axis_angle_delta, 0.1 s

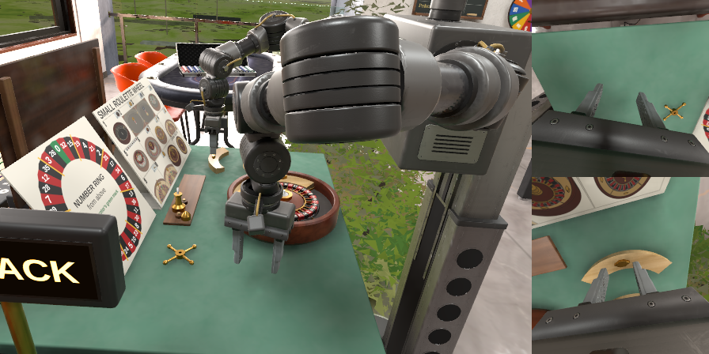R 583 -334 56, 0 0 -100, 3 -100 0, 44. L 398 321 117, 0 0 -100, 96 -26 0, 60. Base. Camera 387 861 557, 1 -89 -45, -100 -4 6

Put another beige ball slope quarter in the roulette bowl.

right position: 0.1 -0.3 -1.7; rotation: 0.16 -0.32 -0.93 0.3
left position: 0.0 0.0 0.0
base: 0.0 0.0 0.0
